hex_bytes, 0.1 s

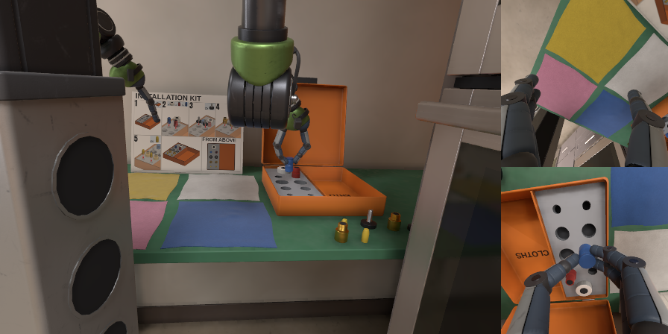R 130 207 836, 0 100 -1, -100 0 -8, 15, tips 0 -15 145, 12 16 146, -12 17 147. L -336 110 828, 0 100 0, 83 0 56, 126, tips 0 75 145, 12 -74 147, -12 -74 147. Base. Camera 343, 1 27 96, 100 -5 0

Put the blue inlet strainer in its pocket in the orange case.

7498178077F97F27C5FEC800800800800800800800800800800800800800800800000800800800800800800800800800800800800
